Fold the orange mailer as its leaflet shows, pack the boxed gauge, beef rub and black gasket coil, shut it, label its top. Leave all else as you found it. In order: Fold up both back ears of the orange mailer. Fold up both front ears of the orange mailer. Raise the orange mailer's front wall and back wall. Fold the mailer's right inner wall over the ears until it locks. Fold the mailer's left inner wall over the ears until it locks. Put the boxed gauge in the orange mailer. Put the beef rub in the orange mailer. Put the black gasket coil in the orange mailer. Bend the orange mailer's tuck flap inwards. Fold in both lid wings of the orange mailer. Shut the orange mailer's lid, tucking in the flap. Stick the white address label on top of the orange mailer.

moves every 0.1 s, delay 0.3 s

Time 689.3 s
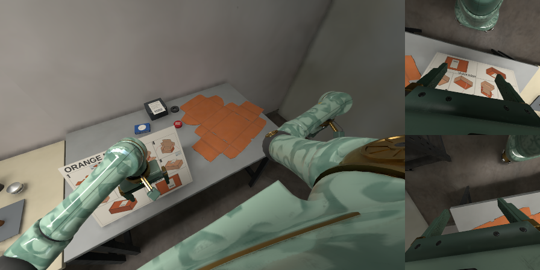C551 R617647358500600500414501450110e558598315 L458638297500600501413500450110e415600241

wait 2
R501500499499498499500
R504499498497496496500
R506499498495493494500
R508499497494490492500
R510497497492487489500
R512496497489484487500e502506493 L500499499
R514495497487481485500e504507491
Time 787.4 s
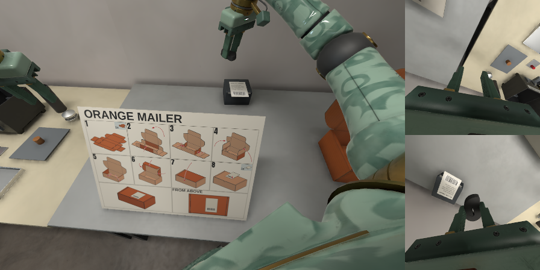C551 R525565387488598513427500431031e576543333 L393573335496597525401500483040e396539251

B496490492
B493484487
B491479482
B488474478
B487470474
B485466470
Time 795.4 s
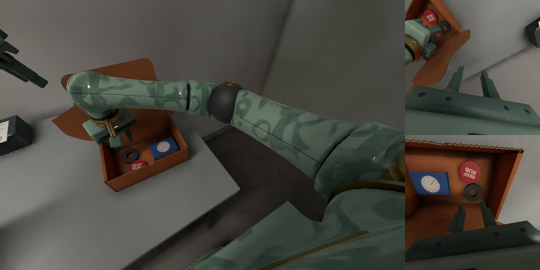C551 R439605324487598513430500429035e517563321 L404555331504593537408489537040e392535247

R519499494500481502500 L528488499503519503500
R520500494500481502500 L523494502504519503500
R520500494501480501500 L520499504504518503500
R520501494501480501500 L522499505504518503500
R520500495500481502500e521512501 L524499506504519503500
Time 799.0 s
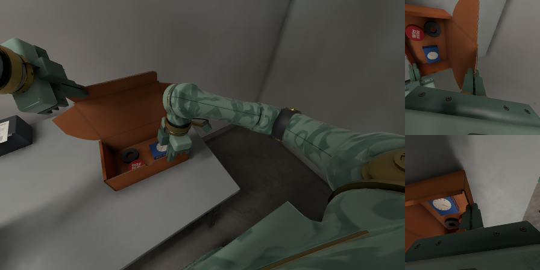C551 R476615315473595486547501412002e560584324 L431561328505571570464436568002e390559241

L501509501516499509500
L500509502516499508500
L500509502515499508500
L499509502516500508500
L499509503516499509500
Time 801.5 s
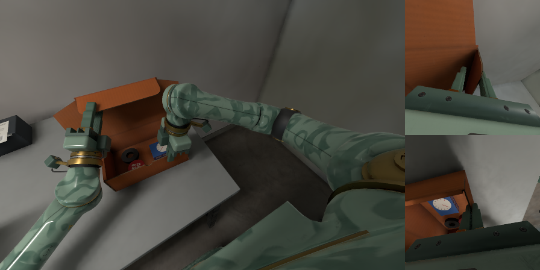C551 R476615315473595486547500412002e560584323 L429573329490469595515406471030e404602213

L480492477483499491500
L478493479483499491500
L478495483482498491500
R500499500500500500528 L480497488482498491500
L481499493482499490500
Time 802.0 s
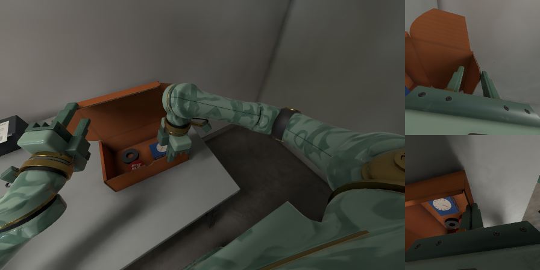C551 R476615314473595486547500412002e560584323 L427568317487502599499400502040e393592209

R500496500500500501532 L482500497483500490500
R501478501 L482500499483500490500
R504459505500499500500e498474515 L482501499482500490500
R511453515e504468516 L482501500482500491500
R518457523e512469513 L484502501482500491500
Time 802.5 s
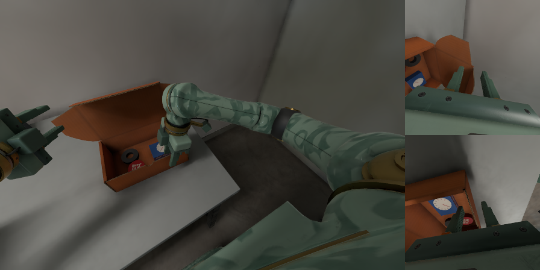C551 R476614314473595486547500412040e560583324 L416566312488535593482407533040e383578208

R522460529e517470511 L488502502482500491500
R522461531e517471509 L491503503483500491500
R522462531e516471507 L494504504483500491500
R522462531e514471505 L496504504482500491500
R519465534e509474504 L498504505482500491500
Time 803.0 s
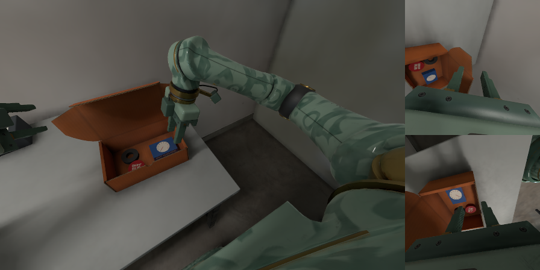C551 R483593323472595485548500412040e564568331 L407567312496564577468426560040e379565213

R513469538e501477504 L498504506482500492500
R500481542e487485505 L498505507483499492500
R487493546e473492505 L498504507483499492500
R479502548e462497504 L498504506483500492500
R477505545e459498502 L499503506482500491500
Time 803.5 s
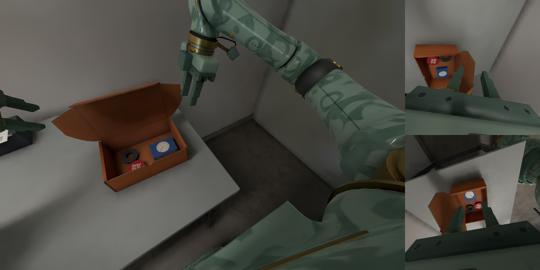C551 R492574342472595485548500412040e569554334 L405570315509585552458455579040e380556225

R485505527 L499503506483499492500
L499502506484499493500
L500500503490500495500
hold
hold
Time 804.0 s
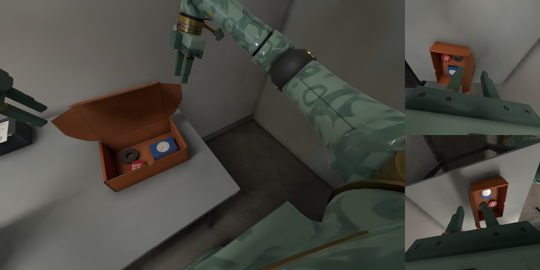C551 R484573363473595484548499412040e553551335 L404572319523595523453490588040e386547238

hold
hold
hold
L501500500
hold
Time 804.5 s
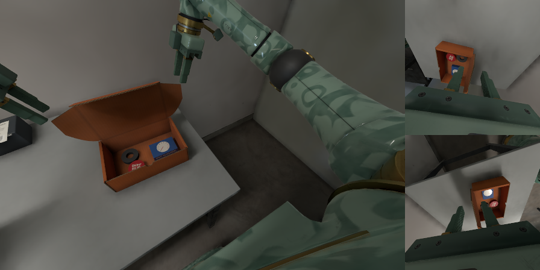C551 R484573363473595485548500412040e553551335 L404573320527595515453500588040e389544243

L501500500
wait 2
R498508498 L502509500
R496517496501500500500 L504517501
R495520496 L505520502500500501500
R495516496 L505516502
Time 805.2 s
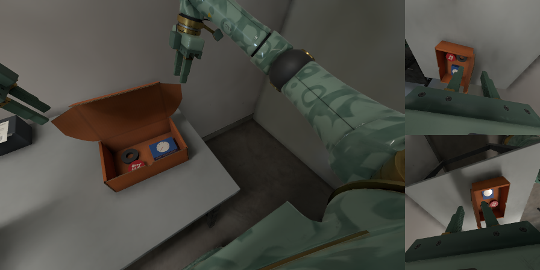C551 R484573363473595485548500412040e553551335 L404573320527595515453500588040e389545243

R497509497 L504509501
hold
hold
R501499500500500500466 L500500499501500500466
hold
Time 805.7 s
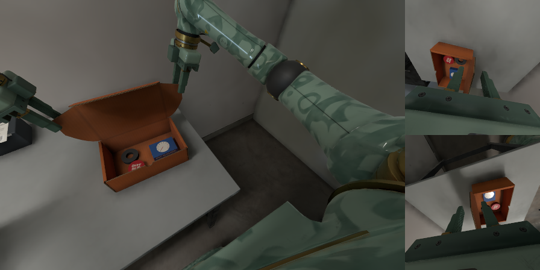C551 R482581362473595486548501412040e553557334 L406581321526595515453499588040e390550243

hold
hold
R500500498500502500500 L501499499500498500500
R502500495500508500500 L503499496500492500500
R503500492500515501500 L505499493500485500500
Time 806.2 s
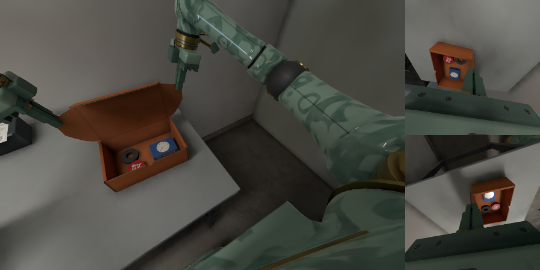C551 R482581362473595486548501412002e553557334 L406581321526595516453499588003e389550243

R504500490500519501500 L506499491500481500500
R503500489500519500500 L507499491500480500500
R502500489500519500500 L507499492500480499500
R502500489500519501500e512504498 L508499493500481499500
R501500489500520501500 L509499494500481500500
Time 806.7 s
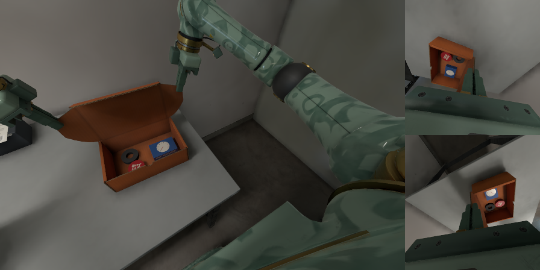C551 R483581360470595492530502405003e558558334 L407581319523595521437498578003e386550239

R500500489499520500500 L509499494500480500500
R499500489499519500500 L509500494501480500500
R499500489500519501500 L509500495501481499500
R498500490500519501500 L510499496500481499500
R497500490499519501500 L510499497500481499500
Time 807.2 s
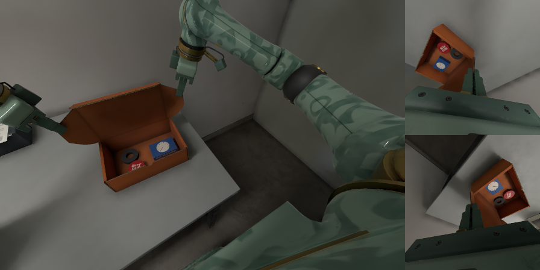C551 R484582354468595504495502400003e564559333 L411581315514595528414498550003e383549233

R497500490499519500500 L510499497500481500500
R496500490500519500500 L511500498500480499500
R496500491500519501500 L511500499501481499500
R495500491500519501500e492496502 L511500499501481499500
R494500491499519501500 L511499500500481500500
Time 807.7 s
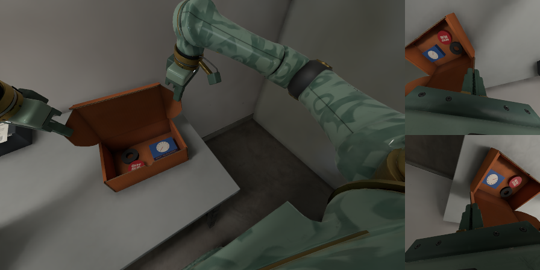C551 R483582349470594515460502408003e565556334 L416582313503594533401498517003e382546232

R494499492500519501500 L510499501500481500500
R493499493500519501500 L510499502501481499500
R493500493500519501500 L510500502501481499500
R492500493500519501500 L510499502501481499500
R492500493500519501500 L510499503501481499500
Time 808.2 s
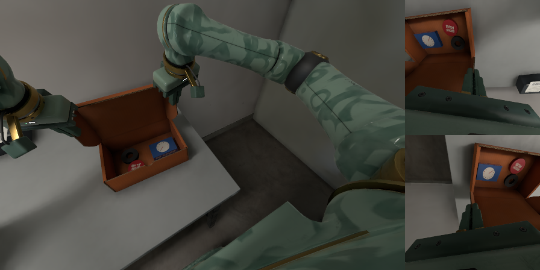C551 R480582345476594525430501428003e561552335 L421581313492594533402498481003e385541237

R492499494499519501500 L510499504501481499500
R493500494501518502500 L509500503502483500500
R498505491507511505500e498502500 L509504496508489503500
R505509486514504508500e509513500 L509509488514496507500
R508513485517500509500 L509513485517500509500
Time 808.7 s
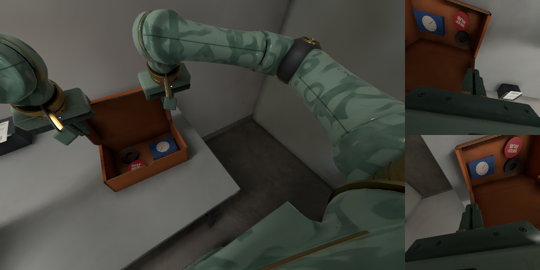C551 R476582341485594532409500458003e553545335 L426582315481594530415500447003e390535243

R508514486517499510500 L508514486517501509500
R508516488516498509500 L506516486516502509500
R508516489517496507500 L505517487515504510500e497522497
R508517491517494506500 L503517488514506511500
R508516493516493505500 L501516489512507511500
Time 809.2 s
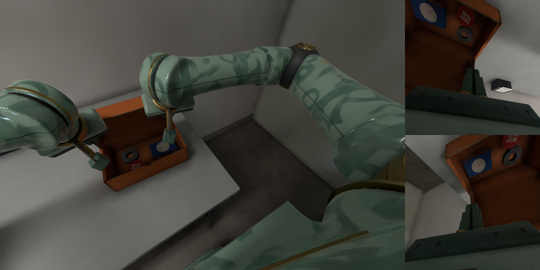C551 R478587335477581554406496466003e555550336 L430586310467581549420505440003e389537243

R506510496509495502500 L500511493506505508500
R502504499503498500500 L500505498501502503500
hold
L500501500
hold
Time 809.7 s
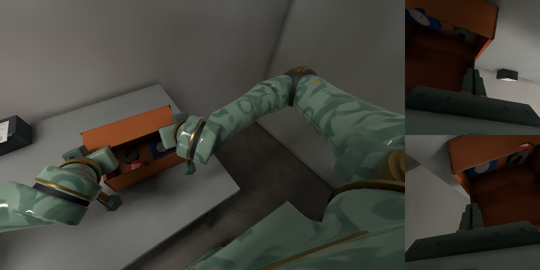C551 R481594331463560571410497456003e560561333 L432594304460560569415503448003e387547241

hold
R500500500500500500515
hold
hold
hold
R503499497498499499500
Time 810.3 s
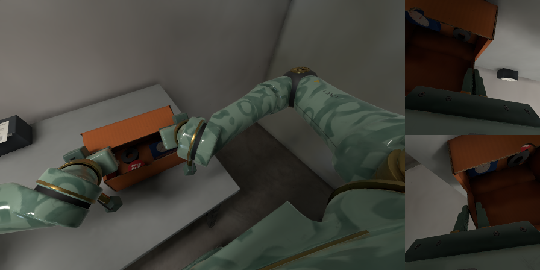C551 R482594331464560571410497456018e560561333 L432594304460560569414503448003e387547241

R507498492495498496500
R510497489493497494500
R511496488492497494500
R516496494490496495500
R524495505487495498500
R525494516484494500500
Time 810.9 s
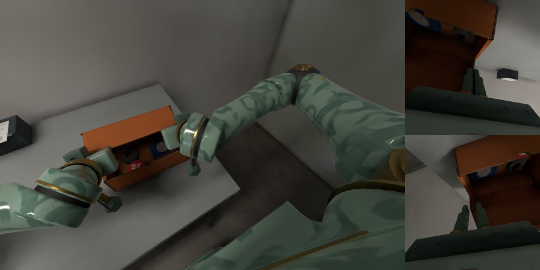C551 R484594328465566566411499454018e562559334 L432594304460560569414503448003e387547241

R515494523484493502500
R504495526484493503500
R499497528483493503500
R493497530483493503500
R486497532484494504500
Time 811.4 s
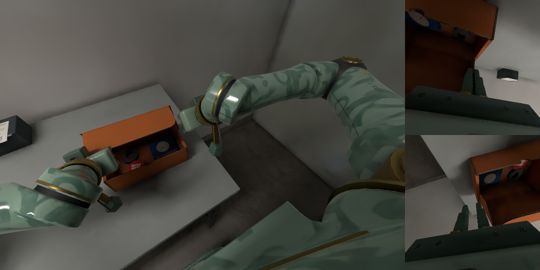C551 R493591332462581545416490447018e582554331 L432594304460560569414503448003e387547241

R480498533484495505500
R477500533484496505500
R473501527484496504540
R469502517484496504540
R464505502485497503540
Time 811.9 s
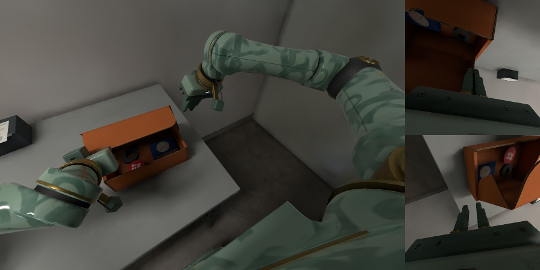C551 R488590349453587513424467445018e584553330 L432594304460560569414503448003e387547241

R459508485486498502540
R464513472489499501527
R478519466492499500500
R491521472495500500500
R498517485498500500500
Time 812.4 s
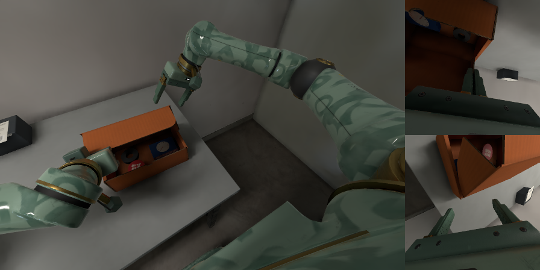C551 R471592354447584485429447453098e565556334 L432594304460560569414503448003e387547241

R500511496500500499500
hold
R500504498501499499500
hold
hold
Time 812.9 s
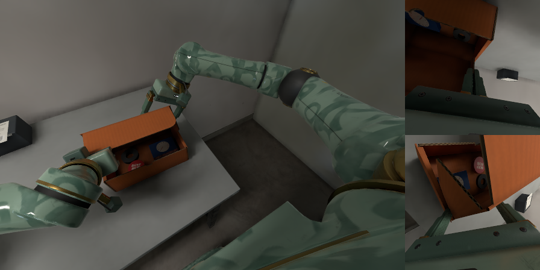C551 R465600344447582478429443458100e562561333 L432594304460560569414503448003e387547241

R501503498 L500499501500500500515
R501505498 L500499500499501500500
R501506498500499500500 L502498494496502499500
R501507498 L504497488493502498500
R501507499 L505497485491502497500
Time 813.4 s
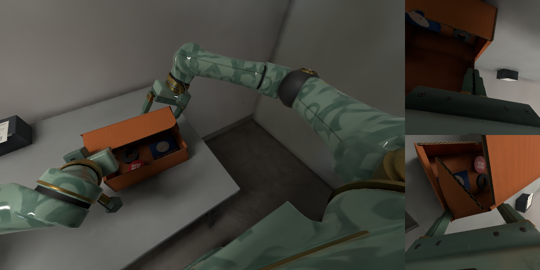C551 R465600344447582479429443458100e562562333 L432594304460560569414503448015e388548241

R501508499 L503497484490503496500
R501508499500499500500 L491494483490505492500
L480488483491506488482
L482473489493506488500
L493458498495505491500
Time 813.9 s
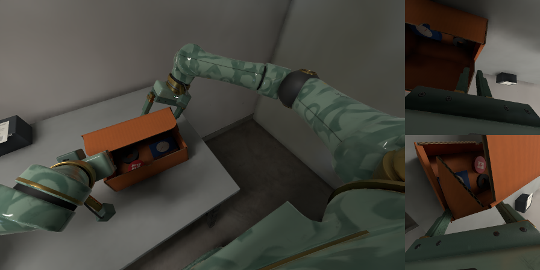C551 R465601344447582478429443458099e562562333 L434593298466570563412500452018e386544239

L507454508496503493500
L517460515496502493500
L530477522496502495500
L540493527497502496500
L545501530498501497500
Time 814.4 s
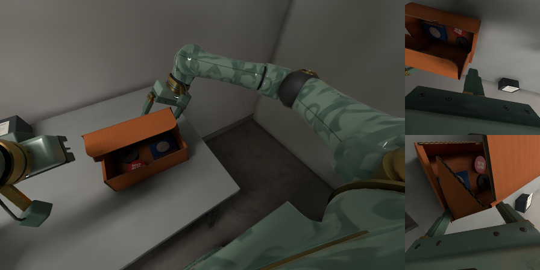C551 R465601344447582479430443458099e562562333 L429578295485581556409511459000e378534222

L545502530498501497500
L545502530498501497500
L543502528499501497500
L527501518
L510500507
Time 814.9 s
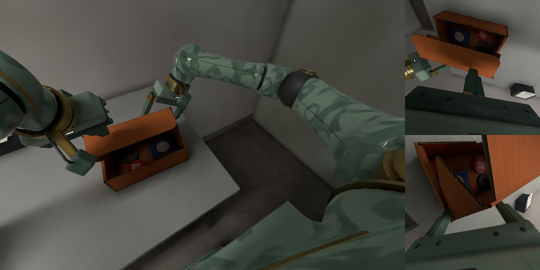C551 R465601344447582479430443458099e562562333 L449572308493586551409516461000e390527243

L500500501501500499500
hold
R501508499 L500502501
R501509498 L500510500
R501511498 L501519499
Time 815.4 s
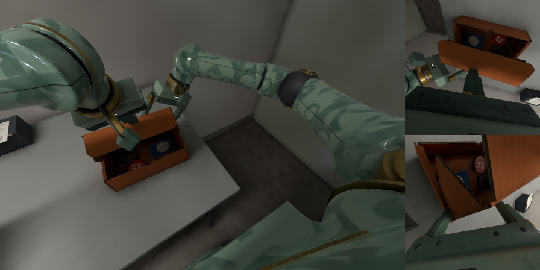C551 R465601344447582479430443458099e562562333 L461573316496586550409518462000e400526253

L503523494
R501511498500499499500 L506523489
R499513498501500495500 L507523487
R498514498503501491500 L506524489499501500500
R498515498505501489500 L503524494
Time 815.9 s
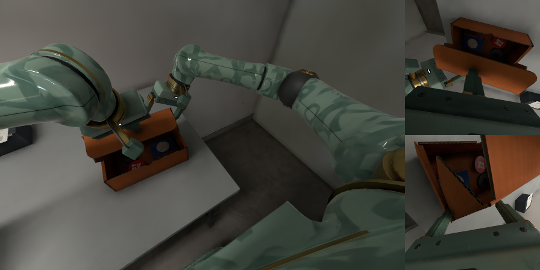C551 R465601344447582479430443457099e562562333 L461579315496586551409518462000e399530254

R498515498505501490500 L500524499
R499514498503501492500 L498522503
R499513498502501494500 L496521506
R499513498502501494500 L497519506
R499514498503501493500 L498516503
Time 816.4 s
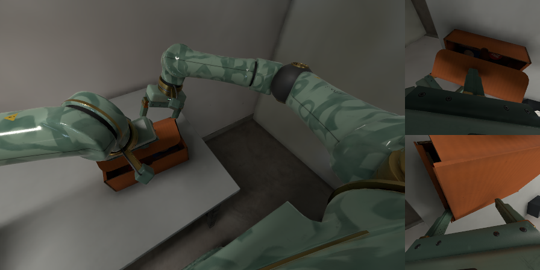C551 R464603344460591487422459454099e555558334 L463591311497586551409518463000e399537255

R499516498504500491500 L500514499
R499516498504500491500 L501512497
R499516498503500491500 L502510497
R500516498503501491500 L502507496
R500516499504501492500 L504502492
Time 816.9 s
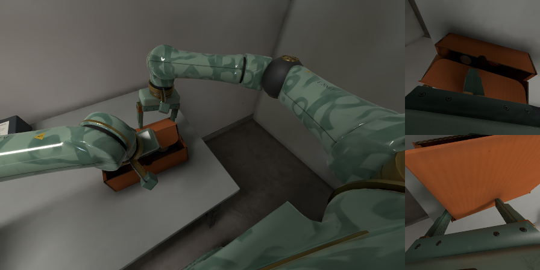C551 R462605344473596494416474452100e548555335 L463600311497587550409518462000e399544255

R500516499504502492500 L505495489
R500515499503502493500 L503487494
R500514499502502494500 L499484501
R500513499501502496500 L493491513
R500512499501502498500 L488503521
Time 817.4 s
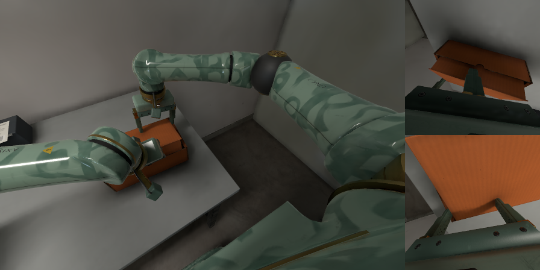C551 R462608343487599502413489451100e540552334 L465602307497586550409518463000e399545256

R500512499500502498500 L490514518
R500511500501502498500 L495520510
R500508500501502498500 L498520503
R500505500 L499516501
R500499499 L500513499
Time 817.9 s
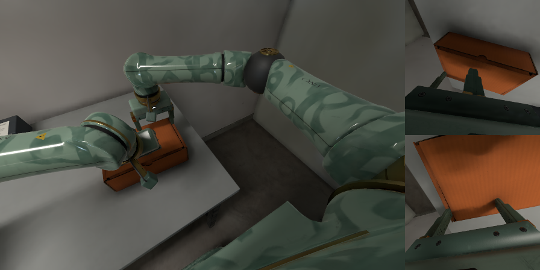C551 R462609343495600505413498451100e536550333 L462601312496586550409518462000e399545255

R500495499500502500500 L501512498
R500495500 L502512497
R500497501 L502515497
L502516497
hold
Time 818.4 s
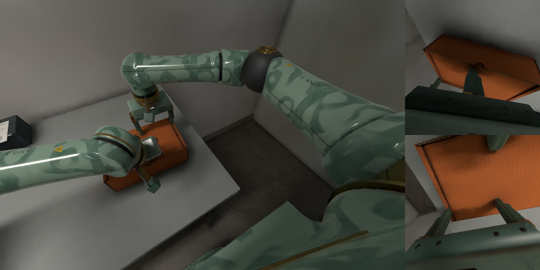C551 R462608343497600506412500452100e536549332 L462608313496586551409518463000e399551254

hold
hold
hold
R500501502
hold
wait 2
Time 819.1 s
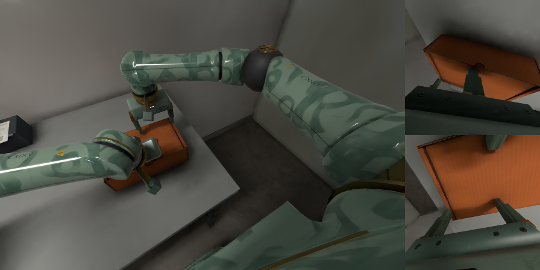C551 R462607343497600506412500452100e535549333 L462608313496585553409519463000e399551255

L503496495
L503476492
L495461490
L484458486
L472463487
L464467492
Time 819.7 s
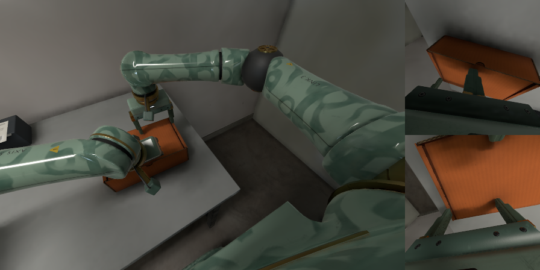C551 R462608343497600506412500452100e536549332 L463604311496586551409518462000e399547254

L461471498
L459472503500499500500
L458474507
L458476510
L458479512
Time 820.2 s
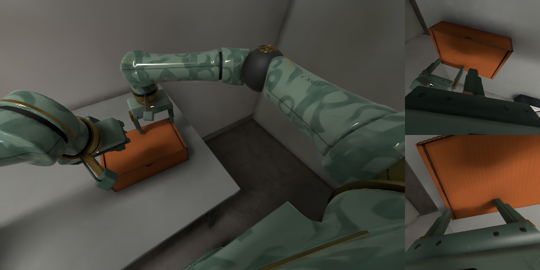C551 R462608343497600506412500452100e536549332 L448585306497586550409518463000e388536241

R500500500 L457480514
L457481515
R500498500 L460482515
R501486500 L475489509
R501475501
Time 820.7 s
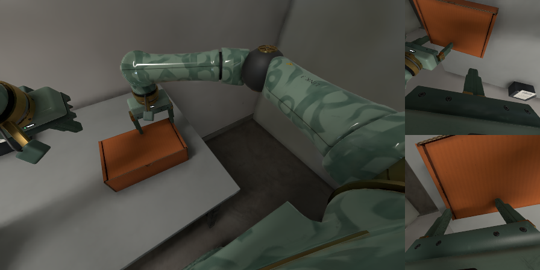C551 R462608343497600506412500452100e535549332 L426573312496586550409518462000e381533229

R501480501
R501492500 L501500499
hold
hold
hold
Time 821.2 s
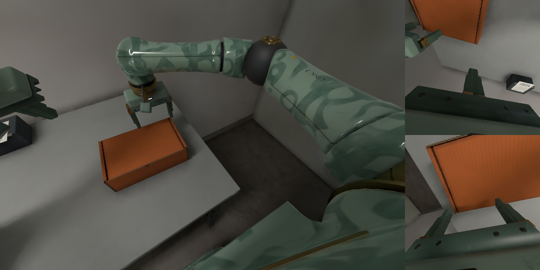C551 R462600344497600506412500452100e536545333 L414568316496586550409518462000e380533227

hold
R500500498
hold
hold
R501499499
hold
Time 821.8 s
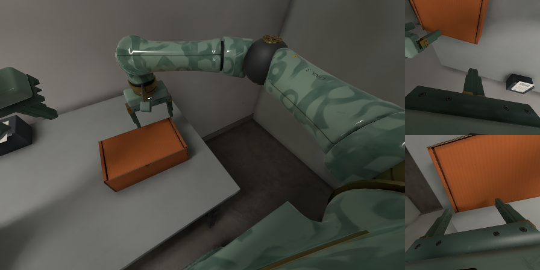C551 R462600343497600506412500452100e536544333 L414568316496586550409518462000e380533226

hold
B501503502
B502512506
B505524513
B507537520
B509547526
B510556530
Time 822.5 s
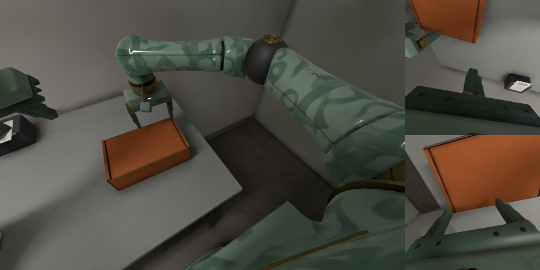C551 R462600343496600506412500452100e537544333 L414568316496586550409518462000e381533227

B511561533
B512563534
B512563534
B511560533
B510554530
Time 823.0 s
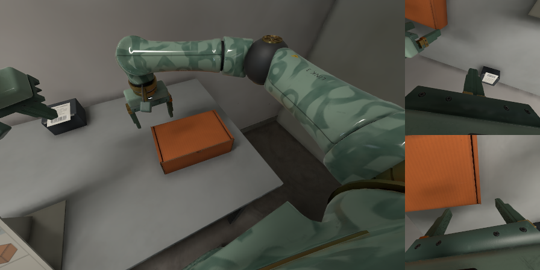C551 R463600343497600506412500452100e541544333 L414568316496586550409518462000e384533229

B508545525
B507534518
B505522512
hold
hold
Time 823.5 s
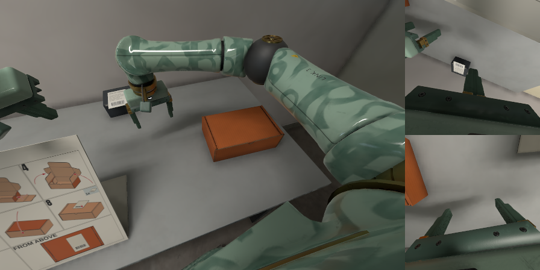C551 R463600343497600506412501452100e539544333 L414568316496586550409518462000e383533228

hold
hold
hold
hold
hold
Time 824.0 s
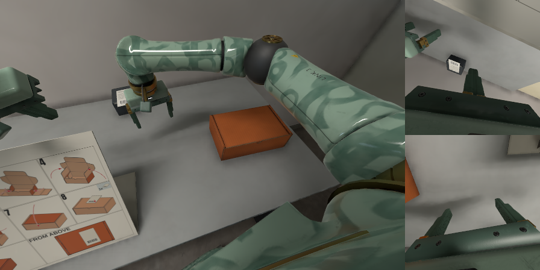C551 R462600343497600506412500452100e535544333 L414568316496586550409518462000e380533226

hold
hold
R497500504506495499460
R495501508511489499460
R493501509513487498460
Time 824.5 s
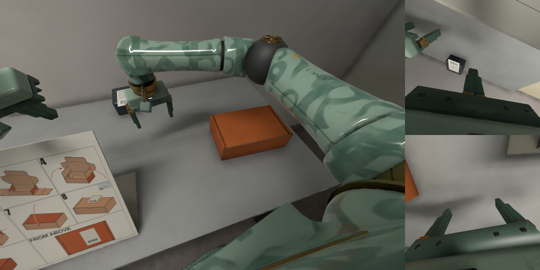C551 R463600343497600506412500452100e536544333 L414568316496586550409518462000e380533227

R493501510514487498462
R493500510514487498500
R493500510514487499500
R492500510514487499500
R492500510514487499500
